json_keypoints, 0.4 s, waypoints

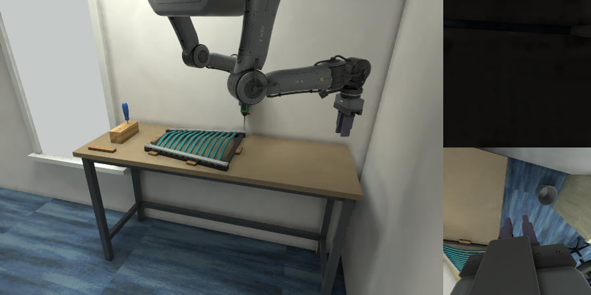R 299 -392 286, 0 0 -100, -61 -79 0, 23. L 535 250 203, 2 1 -100, 37 -93 0, 46. Base. Camera -630 -729 641, 64 64 -42, 71 -71 0
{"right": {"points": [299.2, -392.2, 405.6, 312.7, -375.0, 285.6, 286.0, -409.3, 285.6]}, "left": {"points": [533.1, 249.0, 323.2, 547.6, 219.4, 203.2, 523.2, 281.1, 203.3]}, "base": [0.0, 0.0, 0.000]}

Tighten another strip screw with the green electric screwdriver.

{"right": {"points": [300.6, -391.4, 406.3, 314.4, -374.3, 286.3, 287.8, -408.6, 286.2]}, "left": {"points": [539.1, 254.1, 317.5, 548.6, 227.8, 197.4, 528.3, 280.7, 197.6]}, "base": [0.0, 0.2, 0.000]}
